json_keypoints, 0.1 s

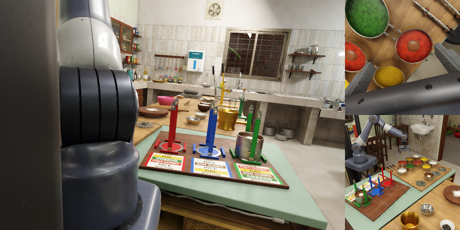R 497 262 139, 0 0 -100, -79 -62 0, 110. Base. Camera -231 -127 316, 98 3 -22, 5 -99 9
{"arm": {"points": [497.6, 261.9, 259.3, 548.3, 301.7, 139.1, 445.9, 221.6, 139.6]}, "base": [0.0, 0.0, 0.000]}

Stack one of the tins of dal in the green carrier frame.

{"arm": {"points": [495.3, 312.0, 243.5, 546.9, 352.1, 123.7, 443.8, 272.9, 123.3]}, "base": [0.0, -0.1, 0.000]}
